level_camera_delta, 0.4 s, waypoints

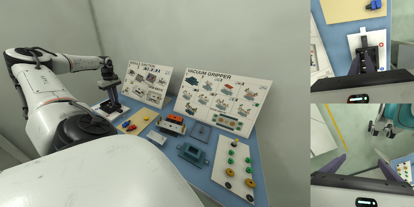R 365 186 -251, 0 100 0, -46 0 89, 128. L -273 378 594, 1 100 0, -56 0 -83, 18. Base. Head 63 33. Camera 443, 0 55 84, 100 0 0

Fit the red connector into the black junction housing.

R500500500 L540481454500464500516 B500500500
